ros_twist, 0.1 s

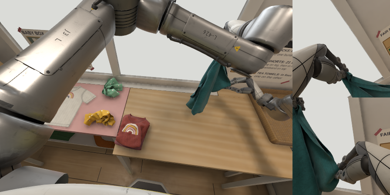R 660 -345 1108, 31 82 -48, 83 0 56, 0, tips 17 43 135, 26 53 135, 6 54 136, -11 51 132. L 635 -228 1326, 37 2 -93, -93 -3 -38, 0, tips 19 -52 133, 28 -60 137, 3 -49 133, -11 -49 131. Base. Head 9 52. Camera 131 6 1605, 61 10 -79, 15 -99 0

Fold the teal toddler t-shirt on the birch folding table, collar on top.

right_twist: {linear: {x: -0.026, y: -0.060, z: 0.053}, angular: {x: -0.43, y: -0.21, z: 0.33}}
right_gripper: {position: 0.000}
right_thumb: {thumb_x: 0.000, thumb_y: 0.000, thumb_z: 0.000}
right_index: {index_x: 0.000, index_y: 0.000, index_z: 0.000}
right_middle: {middle_x: 0.000, middle_y: 0.000, middle_z: 0.000}
right_ring: {ring_x: 0.000, ring_y: 0.000, ring_z: 0.000}
left_twist: {linear: {x: -0.005, y: 0.024, z: -0.015}, angular: {x: 0.00, y: -0.01, z: -0.21}}
left_gripper: {position: 0.000}
left_thumb: {thumb_x: 0.000, thumb_y: 0.000, thumb_z: 0.000}
left_index: {index_x: 0.000, index_y: 0.000, index_z: 0.000}
left_middle: {middle_x: 0.000, middle_y: 0.000, middle_z: 0.000}
left_ring: {ring_x: 0.000, ring_y: 0.000, ring_z: 0.000}
cmd_vel: {linear: {x: 0.000, y: 0.000}, angular: {z: 0.00}}
head: {pan: 0.00, tilt: 0.00}
